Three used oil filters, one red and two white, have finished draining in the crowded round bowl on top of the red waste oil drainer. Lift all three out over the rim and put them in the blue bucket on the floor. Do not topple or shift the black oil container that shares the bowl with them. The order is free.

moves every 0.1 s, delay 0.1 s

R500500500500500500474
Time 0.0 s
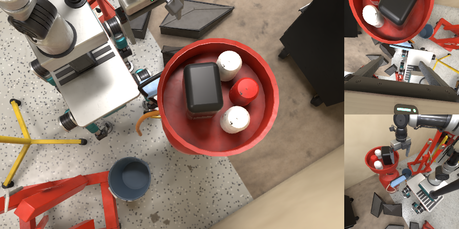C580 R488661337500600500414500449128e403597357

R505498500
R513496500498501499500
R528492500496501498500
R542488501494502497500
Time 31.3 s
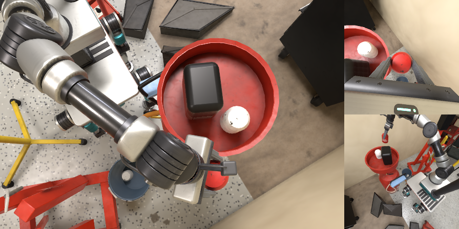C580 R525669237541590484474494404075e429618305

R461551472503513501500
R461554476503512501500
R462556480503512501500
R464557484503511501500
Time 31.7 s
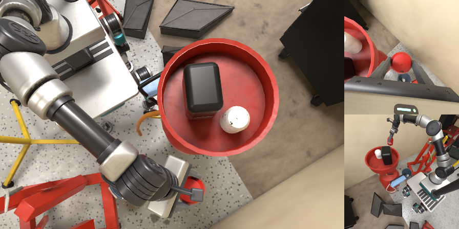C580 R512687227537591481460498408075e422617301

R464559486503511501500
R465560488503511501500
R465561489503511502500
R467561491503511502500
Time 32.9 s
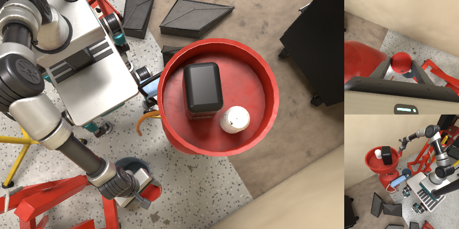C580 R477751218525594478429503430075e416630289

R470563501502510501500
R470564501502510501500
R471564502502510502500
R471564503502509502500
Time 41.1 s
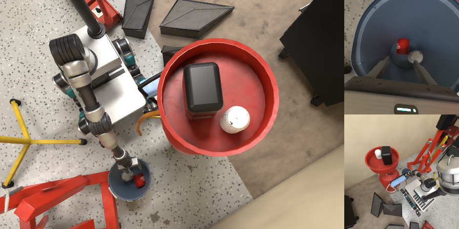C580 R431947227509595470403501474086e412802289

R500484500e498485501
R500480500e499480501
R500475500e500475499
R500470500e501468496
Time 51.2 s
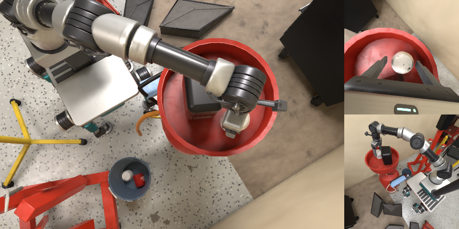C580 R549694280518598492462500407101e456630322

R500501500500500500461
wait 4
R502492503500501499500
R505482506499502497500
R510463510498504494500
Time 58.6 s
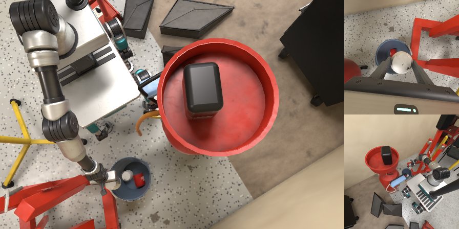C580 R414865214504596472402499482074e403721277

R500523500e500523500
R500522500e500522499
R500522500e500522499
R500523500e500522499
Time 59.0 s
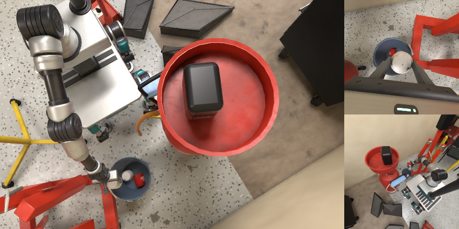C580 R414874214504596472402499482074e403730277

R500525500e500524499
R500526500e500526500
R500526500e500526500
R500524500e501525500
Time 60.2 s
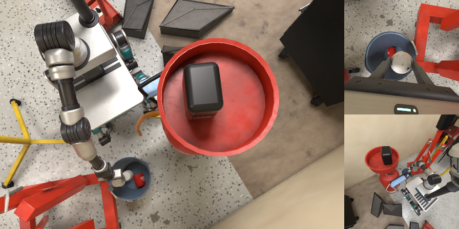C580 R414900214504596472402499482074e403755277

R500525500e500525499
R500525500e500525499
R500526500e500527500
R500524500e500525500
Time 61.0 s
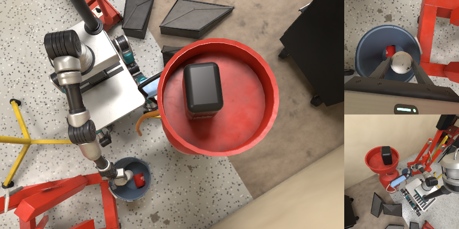C580 R414916214504596472402499482074e403773277

R500518500e500517497
R500513500e500512497
R500507499e499508497
Re500503499
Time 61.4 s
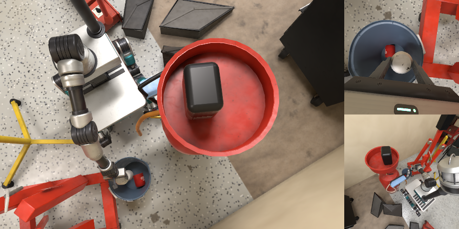C580 R414924214504596472402499482074e403779276

R500501500
hold
hold
hold
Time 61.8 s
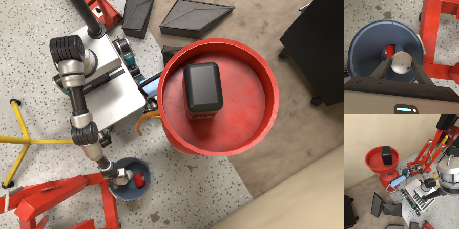C580 R414925213504596472402499483074e403780276

hold
R500508501
R501517501499501499500
R501529502498501499500
R501535502497501499500
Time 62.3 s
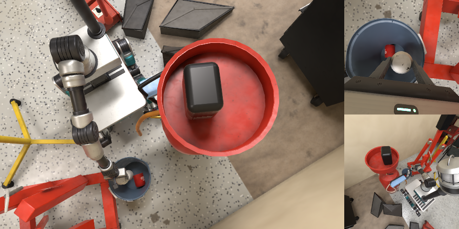C580 R414927214504596472402500483074e403783277

R500535502
R500529501
R500518500
R500509499500500500512
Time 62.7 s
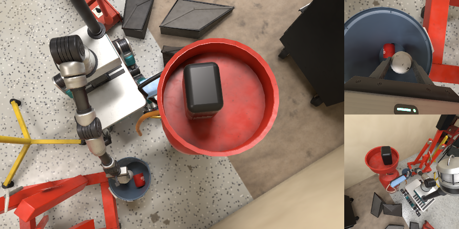C580 R414939214505595470401500483074e401798284

hold
hold
hold
hold
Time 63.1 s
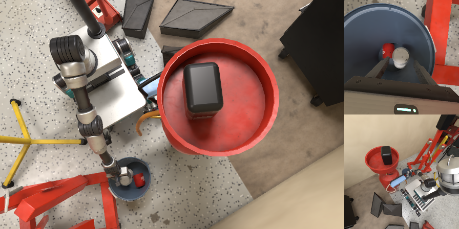C580 R414941214505595470401500483086e401802287

hold
R500492500
R500482500
R500465500
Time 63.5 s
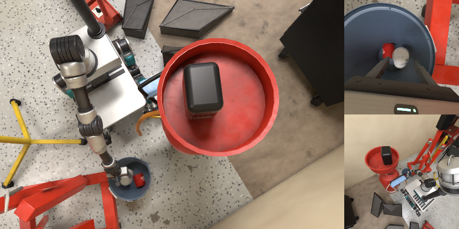C580 R414941214505595470401500483086e401802286

R500452501
R500442500
R500437500
R500435500
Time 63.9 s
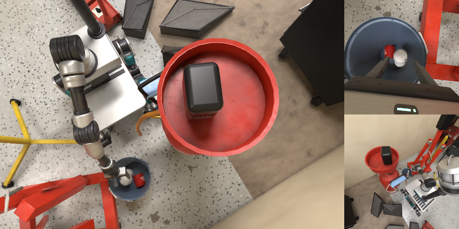C580 R414926214505595470401500483086e403781276

R500434501
R500435500
R500436500
R500438500
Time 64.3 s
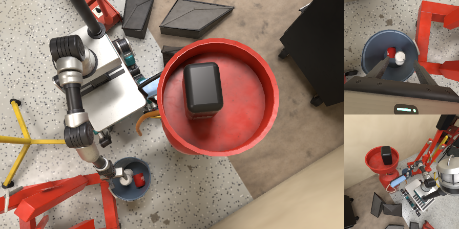C580 R414904214505595470401500483086e404756272

R500441500
R500452500
R500465500
R500481500
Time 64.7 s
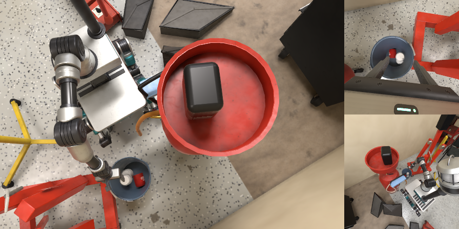C580 R414883214505595470401500483086e404736273

hold
hold
hold
hold
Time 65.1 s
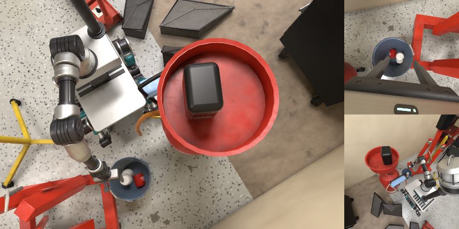C580 R414878214505595470401500483086e403732274

hold
hold
hold
hold
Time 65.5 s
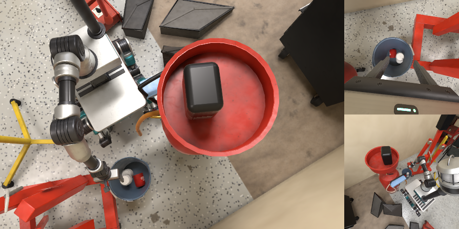C580 R414878214505595470401500483086e403732274

hold
hold
hold
hold
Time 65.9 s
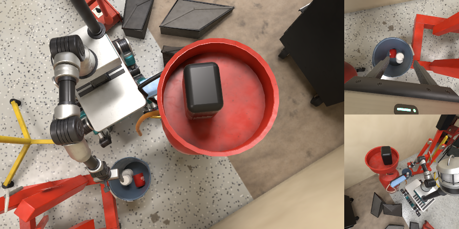C580 R414878214505595470401500483086e403732274

done
